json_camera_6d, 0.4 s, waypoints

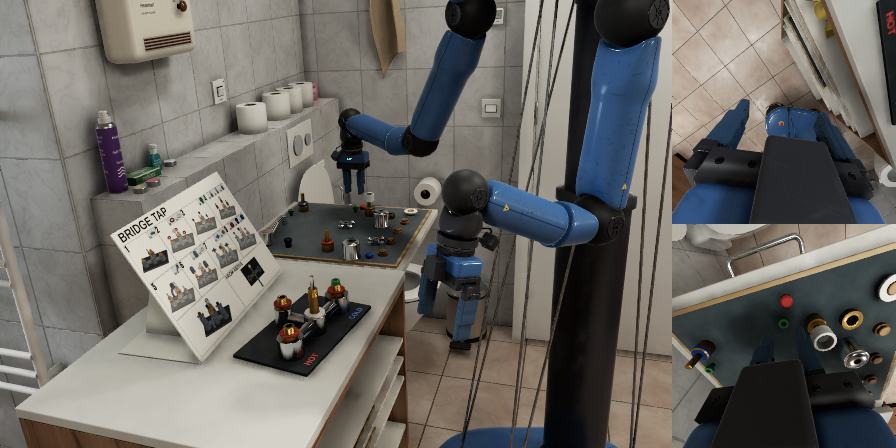R 60 -111 1976, 7 93 35, 90 9 -42, 34. L 183 162 1051, -11 96 27, -44 -29 85, 94. Base. Camera 1564, -7 -93 -36
{"right": {"position": [0.060, -0.111, 1.976], "rotation": [0.423, -0.345, 0.838, 0.904, 0.094, -0.417], "gripper": 0.034}, "left": {"position": [0.183, 0.162, 1.051], "rotation": [-0.890, 0.024, -0.455, -0.442, -0.293, 0.848], "gripper": 0.094}, "base": [0.000, 0.000, 0.000]}

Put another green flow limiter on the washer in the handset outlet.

{"right": {"position": [0.063, -0.060, 1.994], "rotation": [0.422, -0.350, 0.836, 0.904, 0.096, -0.416], "gripper": 0.034}, "left": {"position": [0.183, 0.163, 1.050], "rotation": [-0.890, 0.024, -0.455, -0.442, -0.293, 0.848], "gripper": 0.094}, "base": [0.000, 0.000, 0.000]}
